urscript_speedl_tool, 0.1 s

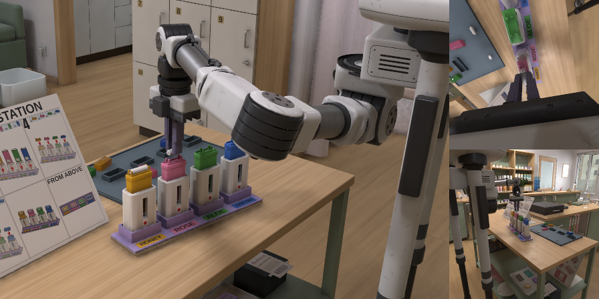R -82 512 1209, 0 100 0, 68 0 -74, 11. Base. Camera 702, 2 39 92, 100 -5 0

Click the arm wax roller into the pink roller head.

speedl(in_tool([0.001, 0.002, 0.030, 0.00, 0.00, 0.00]), a=5)
rq_move(255)
set_base([0.000, 0.000, 0.00])
